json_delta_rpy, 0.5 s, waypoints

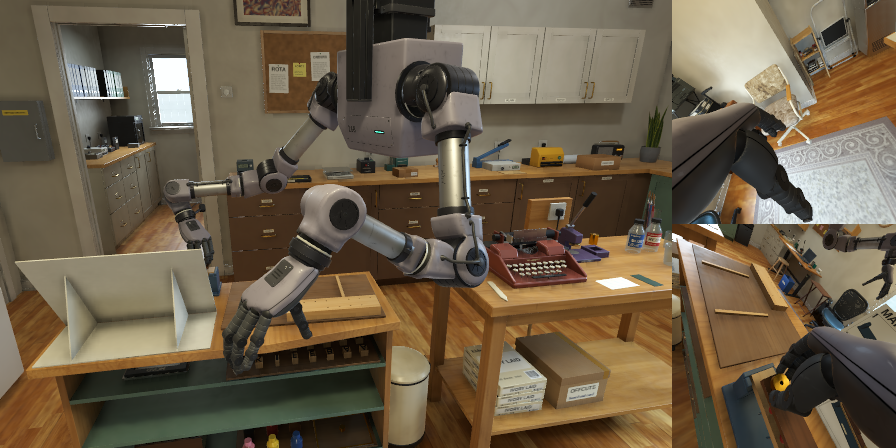R 426 -439 968, 0 1 -100, -29 96 0, 23, tips 16 27 125, 22 66 125, 5 65 125, -11 40 66, -27 38 59. L 489 351 1126, 0 0 -100, -100 0 0, 96, tips 15 12 123, 26 -105 124, 5 -106 125, -16 -106 122, -40 -102 103. Base. Camera 666 854 1478, -48 -83 -30, -86 50 -1

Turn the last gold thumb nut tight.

{"right": {"position": {"x": -0.5, "y": -0.4, "z": -0.8}, "rotation": {"roll": -0.5, "pitch": 0.3, "yaw": -3.1}, "grip": 0.05, "thumb": {"thumb_x": 2.0, "thumb_y": 22.3, "thumb_z": -7.4}, "index": {"index_x": -0.7, "index_y": -10.0, "index_z": -3.1}, "middle": {"middle_x": 0.0, "middle_y": -9.8, "middle_z": -3.6}, "ring": {"ring_x": 0.0, "ring_y": 0.0, "ring_z": -2.5}, "little": {"little_x": 0.0, "little_y": 0.0, "little_z": -2.0}}, "left": {"position": {"x": -1.0, "y": -0.4, "z": -0.6}, "rotation": {"roll": -0.1, "pitch": 0.1, "yaw": 0.0}, "thumb": {"thumb_x": 0.0, "thumb_y": -0.1, "thumb_z": 0.0}}, "base": {"forward": -0.1, "left": 0.0, "turn_left": 0.0}}
